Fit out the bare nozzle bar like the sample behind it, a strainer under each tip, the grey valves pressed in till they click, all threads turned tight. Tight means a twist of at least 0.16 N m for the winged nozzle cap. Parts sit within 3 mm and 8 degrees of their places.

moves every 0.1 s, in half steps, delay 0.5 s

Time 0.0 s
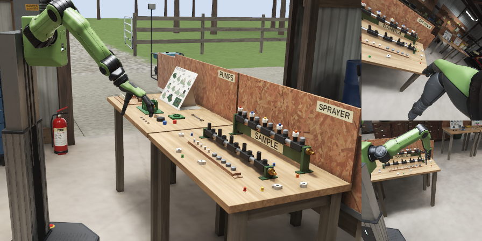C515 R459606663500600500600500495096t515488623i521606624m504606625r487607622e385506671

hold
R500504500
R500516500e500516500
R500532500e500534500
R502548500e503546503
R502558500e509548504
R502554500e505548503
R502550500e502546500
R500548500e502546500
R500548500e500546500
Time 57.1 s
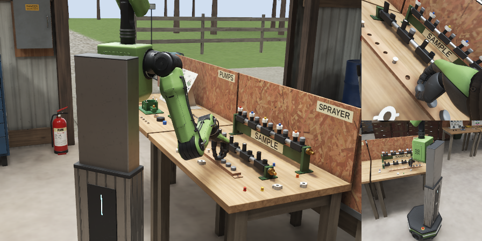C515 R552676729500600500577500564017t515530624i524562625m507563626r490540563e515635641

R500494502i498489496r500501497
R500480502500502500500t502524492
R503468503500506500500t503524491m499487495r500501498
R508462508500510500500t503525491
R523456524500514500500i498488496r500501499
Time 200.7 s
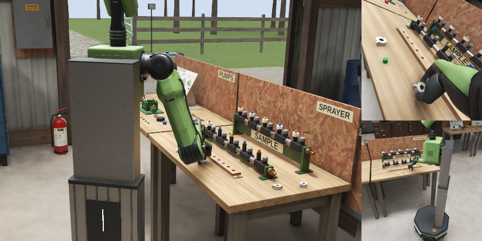C515 R531681725500600500558500581012t515528624i516567625m506544567r490540559e515635631

R565450561500528500500
R568452560500526500500
R568452560500522498500
R568452558500520498500
R568454558500516500500
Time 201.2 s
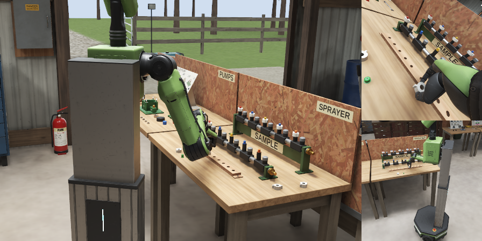C515 R540668734500600500572500569012t515528624i516567625m506544564r490542556e522634646

R566456557500514500500
R561466554
R553478546500504498500t502510498i500490498r500501499
R536494529
R521506515500498498500
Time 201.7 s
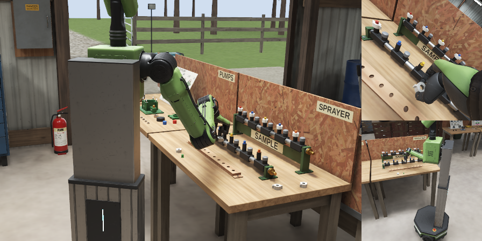C515 R556657748500600500585500553012t515528624i516567625m506545563r490542556e528629664

R507510504
R502504500
hold
hold
hold
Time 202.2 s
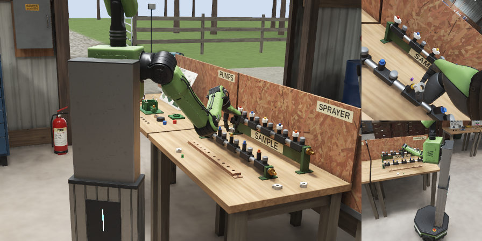C515 R570651762500600500588501547012t516528624i515568625m506545563r490543555e531621680

R497504512500496500500
R495510521500492500500
R496516517500492500500
R498520508
R498522500500498500500
R499522498500498500500
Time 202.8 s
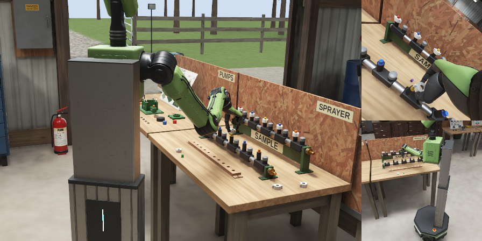C515 R571652763500600500587500549012t516528624i515568625m506545563r490543555e531621680

R500518500t500510498
R500516502502498499500
R500514500500498500500
R500510500500498500500
R500504500
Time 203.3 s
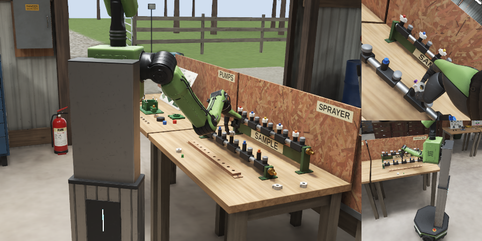C515 R570657765500600500585500553012t516528624i515568625m506545563r490543555e530622681

hold
hold
Rt500507498i502492498
Rt500502499i501497499
Rt500499500i500501500
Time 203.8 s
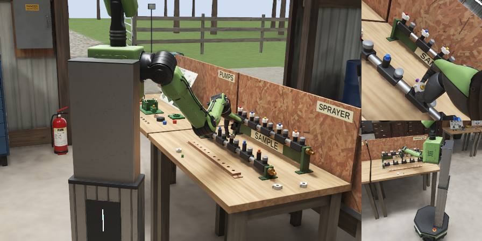C515 R570660765500600500584500554012t516529624i515568625m506545563r490543555e529622681

Rt500498500i499502500
Rt500497500i500503500
Rt500496500i500504500
Rt500487500i500511500m500499505r500498504
Rt500487500m500500506r500497506
Rm500500506r500497507
Rm500500506r500499506
Rm500499505r500500505
hold
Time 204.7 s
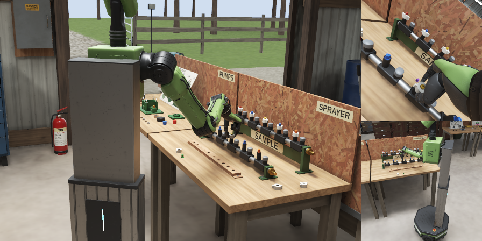C515 R570660765500600500584500554022t515522624i515575625m506544564r490543556e529623680

hold
Rm500500501
hold
hold
R495496486500504500500
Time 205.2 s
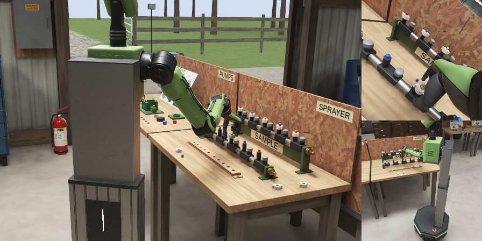C515 R570660765500600500584500554035t515512624i514581625m506543574r490540566e529623681

R490494473500506500500
R487496468500506500500
R485498470500504500500
R481498475
R477500478i501498500
R471502485498496500500
R465500492500492500500i502494500
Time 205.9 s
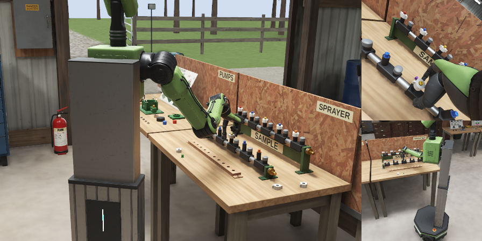C515 R569659761500600500586500552035t515512624i514581625m506543574r490540566e530624676

R462500503500488500500
R465500516500486500500i502493501
R476502531500486500500
R487502536500488500500
R500502535500492500500i501499500
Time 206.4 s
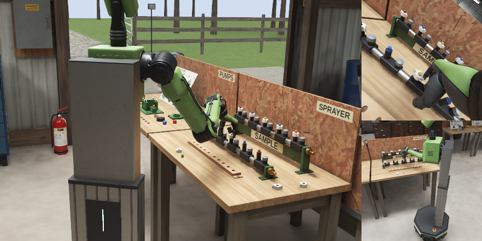C515 R563659755500600500585500553037t515512624i514585625m506543574r490540566e529627670

R511502531i501501500
R520500528500500500500i501503500
R526500521500502500500i501504500
R529502509500506500500i500505500
R531502499500510500500i500506500
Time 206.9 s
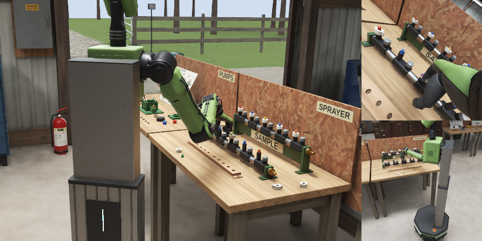C515 R559659761500600500579500561033t515512624i515577626m506543574r490540566e525627675

R530500489500510500500i499506500
R523500481500510500500
R514500475500512500500i498504499
R505500470500510500500
R495500468500506500500
